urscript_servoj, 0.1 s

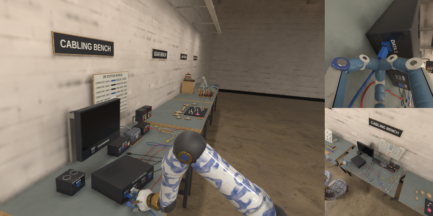R joints -15 44 -27 129 15 -46 61, 590 -160 41, 77 -42 -47, -3 -77 63, 0, tips 0 -7 133, 5 2 133, -5 6 133. Torso joints 528. Base. Camera 233 584 702, 29 -92 -24, -95 -32 6
servoj([-0.2633, 0.7750, -0.4676, 2.2538, 0.2631, -0.8099, 1.0707])
rq_move(255)
set_thumb([0.000, -0.007, 0.133])
set_index([0.005, 0.002, 0.133])
set_middle([-0.005, 0.006, 0.133])
set_torso([0.528])
set_base([0.000, 0.000, 0.0000])

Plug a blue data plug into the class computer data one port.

servoj([-0.2600, 0.7789, -0.4674, 2.2369, 0.2622, -0.7999, 1.0688])
rq_move(229)
set_thumb([0.000, 0.011, 0.118])
set_index([-0.017, -0.010, 0.110])
set_middle([0.016, -0.009, 0.110])
set_base([0.000, 0.000, 0.0001])
